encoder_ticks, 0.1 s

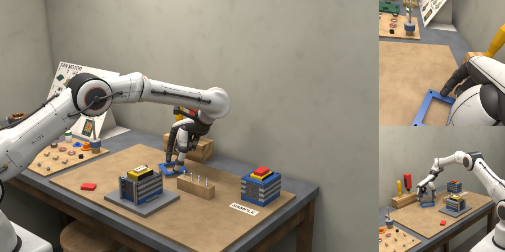R joints 20 53 55 9 100 -110, 709 -70 846, -29 17 -94, 54 84 -1, 44, tips 22 22 177, 21 112 178, 9 63 90, -14 60 80, -31 59 73. Torso joints 407. Base. Camera -407 -1050 1496, 73 59 -33, 62 -78 -2
2271,2650,2678,2152,3190,795,44,22,22,177,21,112,178,9,63,90,-14,60,80,-31,59,73,407,0,0,2048

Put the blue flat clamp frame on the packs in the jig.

2291,2550,2807,2198,3117,847,30,23,40,174,23,95,176,9,64,89,-14,61,79,-31,59,72,407,0,0,2048
